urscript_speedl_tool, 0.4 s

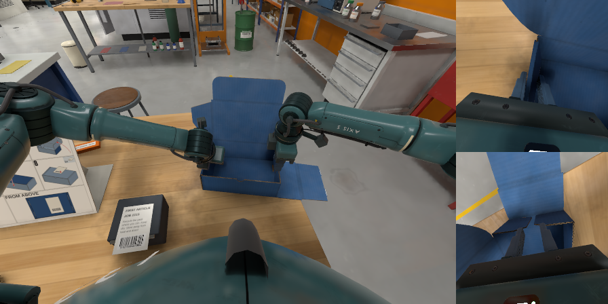R 157 446 374, 2 100 10, -10 10 -99, 32. L -64 478 415, 2 85 52, 99 6 -13, 23. Base. Head 4 47. Camera 530, 0 73 68, 100 0 0

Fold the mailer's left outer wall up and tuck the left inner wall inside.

speedl(in_tool([0.000, 0.001, 0.009, 0.00, 0.00, 0.00]), a=5) # right
rq_move(181) # right
speedl(in_tool([-0.020, -0.009, 0.046, 0.05, -0.07, 0.01]), a=5) # left
rq_move(184) # left
set_base([0.000, 0.000, 0.000])
set_head([0.00, 0.00])
